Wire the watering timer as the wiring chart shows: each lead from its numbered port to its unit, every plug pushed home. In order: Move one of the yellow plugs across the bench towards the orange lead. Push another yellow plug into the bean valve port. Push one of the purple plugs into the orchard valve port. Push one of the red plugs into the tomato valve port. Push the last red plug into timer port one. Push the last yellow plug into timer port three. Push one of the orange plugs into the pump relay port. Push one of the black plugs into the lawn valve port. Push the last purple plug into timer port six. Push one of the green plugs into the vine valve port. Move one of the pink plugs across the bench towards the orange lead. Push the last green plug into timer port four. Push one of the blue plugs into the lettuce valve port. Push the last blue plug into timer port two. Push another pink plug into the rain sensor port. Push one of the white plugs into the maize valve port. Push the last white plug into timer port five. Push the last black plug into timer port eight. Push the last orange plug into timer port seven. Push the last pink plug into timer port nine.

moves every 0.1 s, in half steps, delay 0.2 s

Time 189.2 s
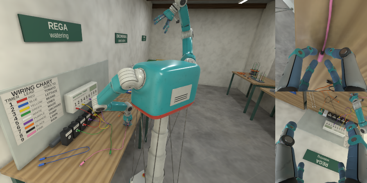C521 R542475548443577529441485421126t500427623i572500623m500572623r428500623e606488567 L484685516500597524431517430034t500524623i524500623m500477623r477500623e439604456

L476456427496470492500e462488434
L474468426493452488500e473496428
L478480431490440486500
L481484442489434488500
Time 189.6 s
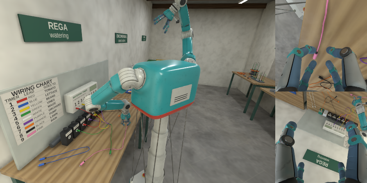C521 R542475548443577529441485421126t500427623i572500623m500572623r428500623e606488567 L479675501500598520453518413036t500524624i524500624m500475624r476500623e431601443

L484488449489432488500
L484492451489432488500
L486494455488432490500
L487494458488432492500
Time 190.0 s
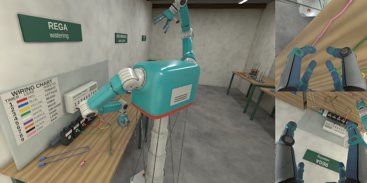C521 R542475548443577529441485421126t500427623i572500623m500572623r428500623e606488567 L476673491501599514497514401036t500524624i524500624m500476624r476500623e431603430

L488494461490432493500e509508458
L488494461489432495500
L486496462489432495500
L488496461488432497500
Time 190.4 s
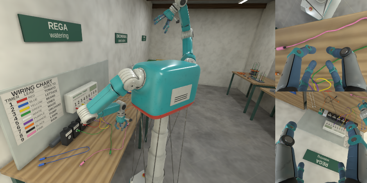C521 R543475548443577529441485421126t500427623i572500623m500572623r428500623e606488567 L473673482501600506546505411036t500524624i524500624m500476624r476500623e433605420

L488496461489432498500
L488496463488432500500
L486496462487430501500
L488496461487430501500
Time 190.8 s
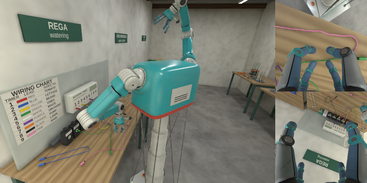C521 R543474548443577529441485421126t500427623i572500623m500572623r428500623e606488567 L470672472502600497587497451036t500524624i524500624m500476624r476500623e438608411

L488496461488432504500e519506464
L488498461488432507500e519504467
L487498458488432507500
L486498455488432507500
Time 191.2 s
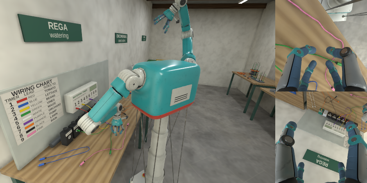C521 R542474548443577529441485421126t500427623i572500623m500572623r428500623e606488567 L467672464502599489600498501036t500524624i524500624m500476624r476500623e442609403

L485500454487432508500
L484502451486434510500
L485504447488436511500
L483506446490440512500
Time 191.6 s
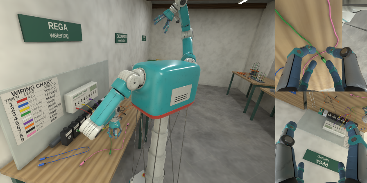C521 R543475548443577529441485421126t500427623i572500623m500572623r428500623e606488567 L464673455503598482590505544036t500524624i524500624m500476624r476500623e448610394

L482508447491450511500e519490460
L486512452493462507500
L489518462495478504500
L491520473498490503500
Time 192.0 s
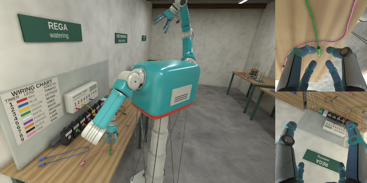C521 R543474548443577529441485421126t500427623i572500623m500572623r428500623e606488567 L461676442503597477565516574036t500524624i524500624m500476624r476500623e454608386

L494512487
hold
hold
hold
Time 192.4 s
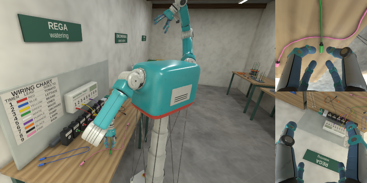C521 R543475548443577529441485421126t500427623i572500623m500572623r428500623e606488567 L459678440503597476563517576036t500524624i524500624m500476624r476500623e455608383

hold
L503500499t500494500i495500500m500505500r505500500
L504518498500502500500i494500500m500506500r506500500
L504536498500504500500t500494499i494500499m500506499
L503540499500504500500t500494499i493500499m500506499r506500499
L501536498499502502500t500494500i494500500m500506500r506500500
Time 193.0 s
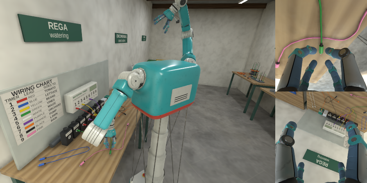C521 R543475548443577529441485421126t500427623i572500623m500572623r428500623e606488567 L460681440503597476564517575027t500519624i520500624m500480624r480500624e456609384

L501524498i495500500m500505500r506500500
L501514498t500495500i495500500m500505500r505500500
L500506500t500495500i494500500m500506500r506500500
L501504498t500495500i494500500m500501500r502500500
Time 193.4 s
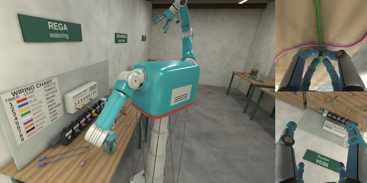C521 R543475548443577529441485421126t500427623i572500623m500572623r428500623e606488567 L460689440502597476565517574013t500513623i513500623m500486623r487500624e458611386

Lt500499499i498500499m500503498r503500498
L501504498t500489494i484500491m500518491r518500491
Lr518500491
L501504498t500489494i484500491m500519490r519500490
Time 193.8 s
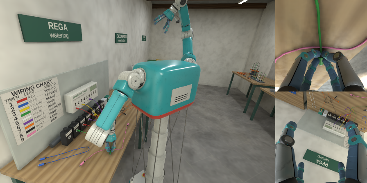C521 R543475548443577529441485421126t500427623i572500623m500572623r428500623e606488567 L460689440502597476565517574011t500510623i510500623m500486624r487500624e458611386

Lt500489494i483500490m500520489r520500489
Lt500488494i482500490m500522488r522500488
Lt500488493i481500489m500523487r523500487
Lt500487493i480500488m500524486r524500486
L501502498t500486491i479500486m500525484r525500484
Li478500485m500526483r526500483
Lt500485490i478500484m500527482r527500482
Lt500484490i477500484m500528482r528500481
Lt500484489i477500483m500529480r529500480
Lt500483489i476500482m500530479r530500479
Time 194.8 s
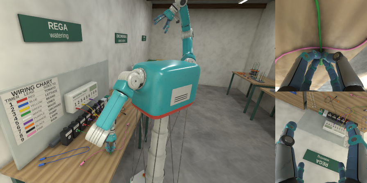C521 R543475548443577529441485421126t500427623i572500623m500572623r428500623e606488567 L460689440502597476565518574007t500507622i508500622m500487624r487500624e458611386

Lt500482488i475500481m500531478r531500478
Li474500480m500532477r532500476
L497486501t500481487i473500479m500533476r533500475
L494468506t500482487i472500478m500533475r534500474
L481448526t500481486i471500476m500534473r535500473
L469438547500502500500t500480485i470500475m500535472r536500471
L456436567501510498500
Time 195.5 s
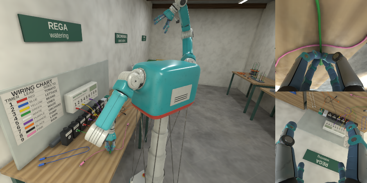C521 R543474548443577529441485421126t500427623i572500623m500572623r428500623e606488567 L458683442502597476565517574006t500506621i508500622m500487624r487500624e456611387

L447438580504520498500e447498563
L448442583505532496500e442490567
L454446577507542497500
L458448571508550496500
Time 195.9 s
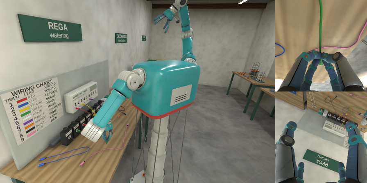C521 R542474548443577529441485421126t500427623i572500623m500572623r428500623e606488567 L448671458500598478575515565006t500506621i507500622m500487624r487500625e445610399

L461450567508556496500
L463452564508558498500
L466454563507560500500
L467454562506560502500
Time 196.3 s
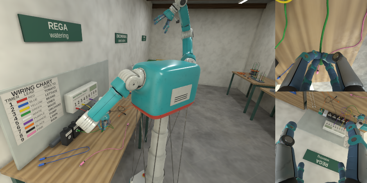C521 R543475548443577529441485421126t500427623i572500623m500572623r428500623e606488567 L440662472496598483593510536006t500506621i507500622m500487624r487500625e435605410

L468454560506560502500
L468452560504562501500
L468454560503562502500
L467456562504562505500
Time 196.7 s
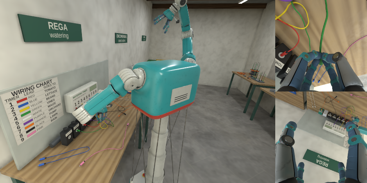C521 R543475548443577529441485421126t500427623i572500623m500572623r428500623e606488567 L432653485489599491599510492006t500506621i507500622m500487624r487500625e428598420

L465456561503562507500
L464456562500560507500
L463458564499558509500
L459462569499556509500
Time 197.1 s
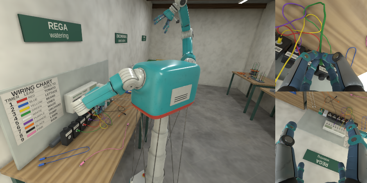C521 R542475548443577529441485421126t500427623i572500623m500572623r428500623e606488567 L423643501482598499582514444006t500506621i507500622m500486625r487500625e422591430

L455466576499554509500
L446480579500540507500
L437494578499524504500
L434508564501512503500
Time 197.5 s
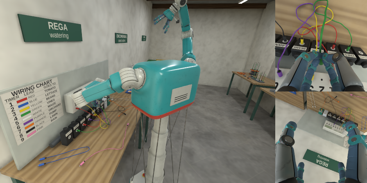C521 R542475548443577529441485421126t500427623i572500623m500572623r428500623e606488567 L412637517478597505555517418006t500506621i507500622m500486625r487500625e420584443

L437518545
L447520525
L460516514
L477508506
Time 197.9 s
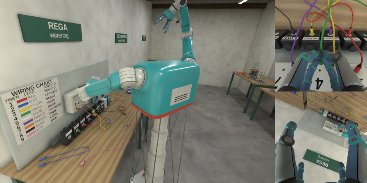C521 R542475548443577529440485421126t500427623i572500623m500572623r428500623e606488567 L400640527477597506551517415006t500506621i507500622m500486625r487500625e423583454

hold
hold
hold
hold
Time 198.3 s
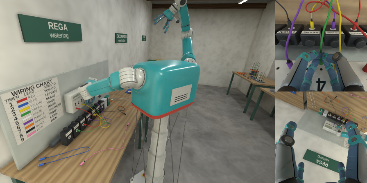C521 R542475548443577529441485421126t500427623i572500623m500572623r428500623e606488567 L396642529477597506551518415006t500506621i507500622m500486625r487500625e423583455

hold
L496492499499500502500
L490486501
L487488501
L487492501
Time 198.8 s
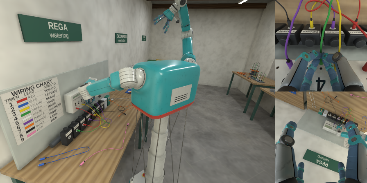C521 R542475548443577529441485421126t500427623i572500623m500572623r428500623e606488567 L394641529476597506550517415006t500506621i507500622m500486625r487500625e423582456

L488496504
L488496504
L483496503
L481498504
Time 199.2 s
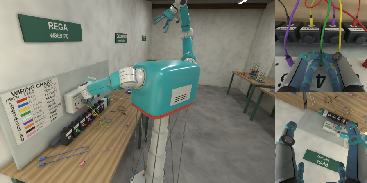C521 R543474548443577529441485421126t500427623i572500623m500572623r428500623e606488567 L393640529477597506550517415006t500506621i507500622m500486625r487500625e423581457

L479498503
L479498503
hold
hold
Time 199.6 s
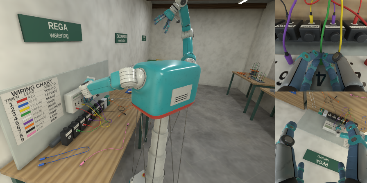C521 R543474548443577529441485421126t500427623i572500623m500572623r428500623e606488567 L391640530477597506550517415006t500506621i507500622m500486625r487500625e424581459

L490498501
L498498499
L501498498
Le496494495
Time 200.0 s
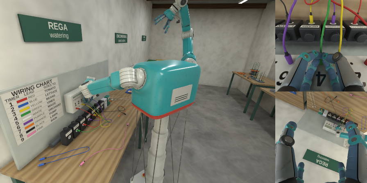C521 R543474548443577529441485421126t500427623i572500623m500572623r428500623e606488567 L391640530477597506550517415006t500506621i507500622m500486625r487500625e424581458

L502498497
hold
hold
hold
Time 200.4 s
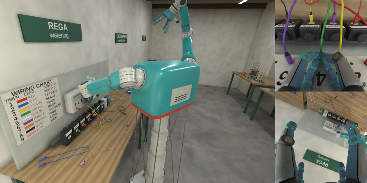C521 R542475548443577529441485421126t500427623i572500623m500572623r428500623e606488567 L391640530476597506550518415006t500506621i507500622m500486625r487500625e423580458

Lr536500471
L501498498t500490492i481500485m500525481r526500481
Lt500510499i504500497m500502494r502500494
Lt500521501i522500501m500485498r484500498
Lt500522503i525500502m500482500r481500499
Lt500520503i522500503m500482502r481500501
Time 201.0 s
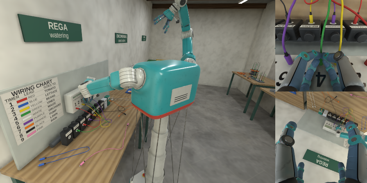C521 R542475548443577529441485421126t500427623i572500623m500572623r428500623e606488567 L391641530476597506550517415016t500514620i512500620m500485621r485500622e423580458

Lt500509501i510500501m500487501r491500501
Li503500500m500491500r495500500
Lm500493500
L496494499
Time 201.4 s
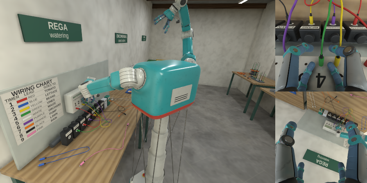C521 R543474548443577529441485421126t500427623i572500623m500572623r428500623e606488567 L392641529476597506550517415048t500532623i531500623m500470623r469500623e423580458

L498490499
L511478495r498500501
L524466485
L539458466m500500501r501500500
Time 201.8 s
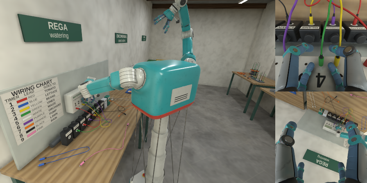C521 R542475548443577529441485421126t500427623i572500623m500572623r428500623e606488567 L393638529476597506550518415053t500532623i531500623m500465623r467500623e422580456

L549454444m500503500r502500500
L548462416m500504500
L540476392
L528492377501496498500m500502500
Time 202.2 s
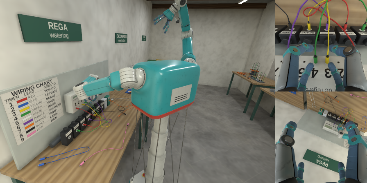C521 R543475548443577528441485421126t500427623i572500623m500572623r428500623e606488567 L403631515476597506550518415051t500532623i531500623m500467623r468500623e418579443

L518506373499492497500
L510518375499488497500e499476385
L502524377498484499500
L494530379498482499500
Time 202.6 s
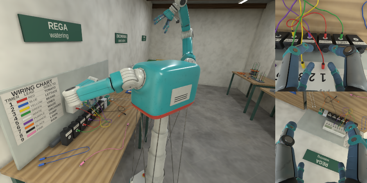C521 R542475548443577529441485421126t500427623i572500623m500572623r428500623e606488567 L407633491476597505555518418050t500532623i531500623m500468623r469500623e416577417

L489534382499480497500
L482536385501478498500
L475538388500476500500
L466540392498476499500
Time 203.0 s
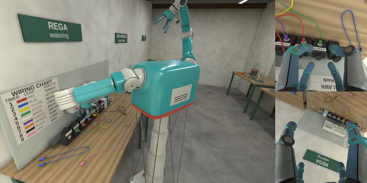C521 R542475548443577529441485421126t500427623i572500623m500572623r428500623e606488567 L404641463477597501568517428050t500532623i531500623m500468623r469500623e420569396

L458542396498474499500
L448544401500474500500
L441544408500472500500
L432544415500472500500
